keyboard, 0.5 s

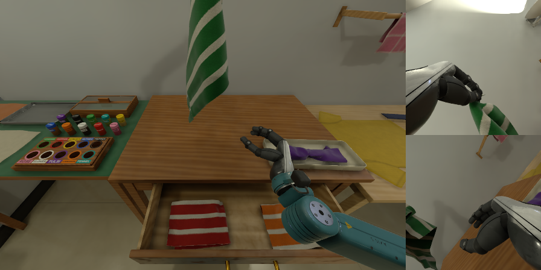R 136 286 314, -70 -3 72, 72 0 70, 38, tips 15 20 124, 21 73 125, 4 73 125. L 18 -133 437, 31 64 70, -15 76 -63, 0, tips 16 -46 124, 23 -52 126, 3 -44 124. Base. Head 0 42. Camera 1307, 0 67 74, 100 0 0

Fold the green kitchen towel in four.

R> a7 r15 s2 i7 e3 j6 L> d7 r27 w2 i2 q6 l7
